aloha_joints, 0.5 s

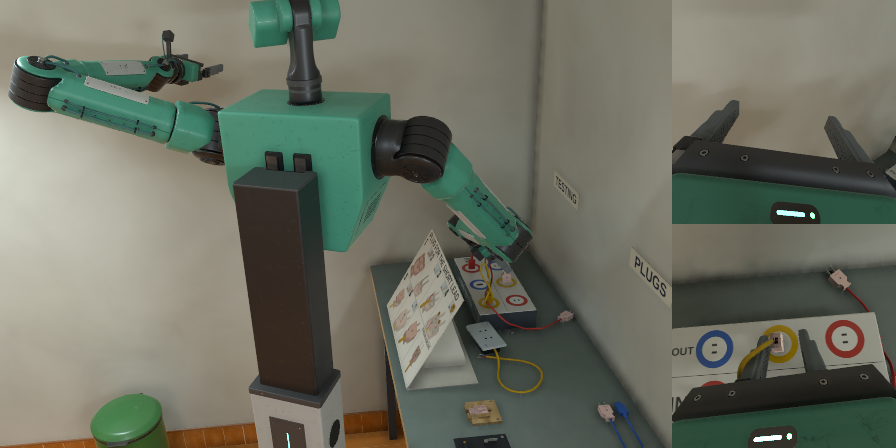R joints 36 24 -57 64 5 -83 100, 663 -345 124, 25 -58 -78, -87 -49 8, 37. L joints 55 137 -52 138 -26 -9 -51, 428 492 796, 100 -3 -8, -5 -97 -23, 110. Torso joints 921. Base. Camera -1216 -632 1165, 83 37 -42, 38 -92 -7
[0.963, 2.394, -0.915, 2.417, -0.449, -0.149, -0.890, 1.00, 0.631, 0.415, -0.988, 1.124, 0.087, -1.451, 1.739, 0.34, 0.921, 0.000, 0.000, 0.000]

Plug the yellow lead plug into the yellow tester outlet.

[0.935, 2.389, -0.896, 2.417, -0.441, -0.167, -0.890, 1.00, 0.652, 0.438, -1.021, 1.145, 0.131, -1.468, 1.657, 0.35, 0.921, 0.000, 0.001, 0.003]
